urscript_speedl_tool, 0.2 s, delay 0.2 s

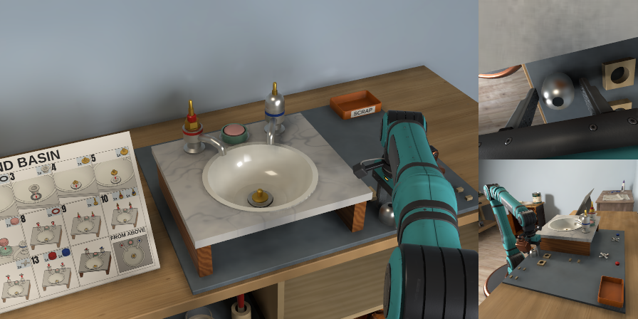R 320 893 1028, 0 100 0, -35 0 94, 65. Camera 924, -2 58 81, 100 3 0

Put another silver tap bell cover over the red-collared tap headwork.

speedl(in_tool([0.001, 0.001, -0.026, 0.00, 0.00, 0.00]), a=5)
rq_move(157)
